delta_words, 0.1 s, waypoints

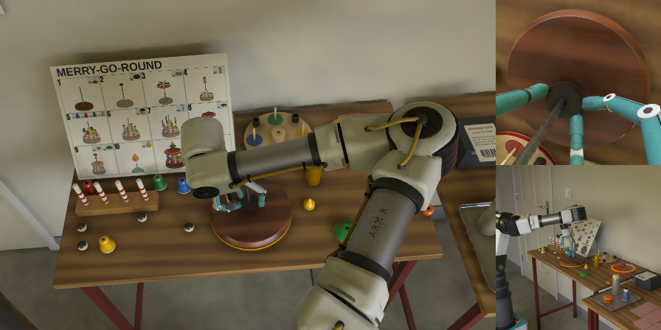R -55 916 553, 19 97 16, -95 13 29, 33, tips 0 -46 203, 11 4 200, -10 4 199. Base. Camera 979, -4 81 58, 100 4 0

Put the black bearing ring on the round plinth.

R down 16 tipaway 0 close 15t500508499i498495499m501496498 B500500500
